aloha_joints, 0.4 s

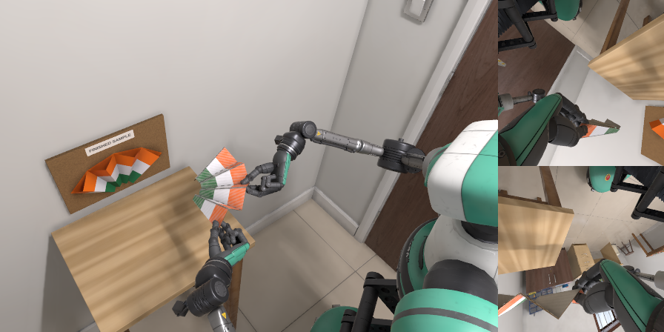R joints 43 40 -30 105 -82 63 4, 545 -47 227, 63 78 3, -52 45 -73, 0, tips 14 40 124, 24 50 125, 6 50 125, -10 43 56, -22 42 51. L joints 40 51 -28 106 -70 59 3, 544 105 233, 69 -73 3, 53 53 66, 0, tips 15 -42 124, 23 -52 125, 6 -52 125, -10 -41 58, -21 -40 53. Torso joints 234. Base. Camera 292 558 1002, 26 -63 -73, -90 -44 6
[0.693, 0.886, -0.480, 1.850, -1.220, 1.027, 0.048, 0.00, 0.015, -0.042, 0.124, 0.023, -0.052, 0.125, 0.006, -0.052, 0.125, -0.010, -0.041, 0.058, -0.021, -0.040, 0.053, 0.746, 0.703, -0.520, 1.836, -1.435, 1.099, 0.074, 0.00, 0.014, 0.040, 0.124, 0.024, 0.050, 0.125, 0.006, 0.050, 0.125, -0.010, 0.043, 0.056, -0.022, 0.042, 0.051, 0.234, 0.000, 0.000, 0.000]

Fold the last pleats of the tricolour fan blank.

[0.766, 0.898, -0.556, 1.956, -1.331, 0.938, 0.419, 0.00, 0.020, -0.074, 0.105, 0.019, -0.034, 0.116, 0.004, -0.035, 0.115, -0.010, -0.041, 0.057, -0.021, -0.040, 0.052, 0.666, 0.683, -0.488, 1.889, -1.423, 0.974, 0.204, 0.00, 0.017, 0.072, 0.108, 0.020, 0.038, 0.119, 0.004, 0.032, 0.114, -0.011, 0.042, 0.056, -0.021, 0.041, 0.051, 0.234, 0.000, 0.000, 0.000]
